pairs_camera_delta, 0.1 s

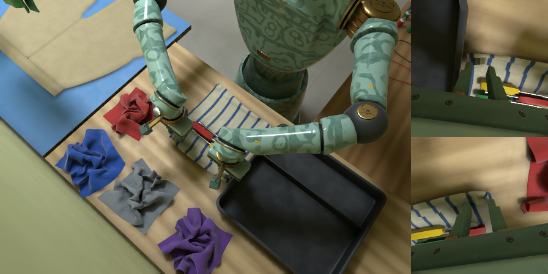R -90 -10 985, 1 41 91, -76 -59 27, 30. L 62 101 936, 0 41 91, -76 -59 26, 26. Base. Camera 933, 1 -41 -91

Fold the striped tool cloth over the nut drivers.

R: position x=-2 y=+4 z=+12 rotation rx=+0.0 ry=-0.1 rz=-0.1 | L: position x=-1 y=+8 z=+11 rotation rx=+0.0 ry=+0.0 rz=+0.0 | base forward=+0 left=+0 turn_left=+0.0
